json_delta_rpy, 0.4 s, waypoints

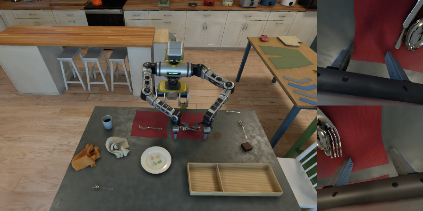R 489 33 17, 0 0 -100, 100 1 0, 78. L 482 267 18, 0 1 -100, -100 -1 0, 66. Base. Camera 1450 -19 1210, -73 -6 -68, -7 100 -1

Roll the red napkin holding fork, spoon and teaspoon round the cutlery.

{"right": {"position": {"x": 0.0, "y": 0.0, "z": -4.0}, "rotation": {"roll": -0.5, "pitch": -0.3, "yaw": 0.2}}, "left": {"position": {"x": 0.0, "y": 0.0, "z": -4.0}, "rotation": {"roll": 0.0, "pitch": -0.3, "yaw": 0.4}}, "base": {"forward": 0.0, "left": -0.1, "turn_left": 0.0}}
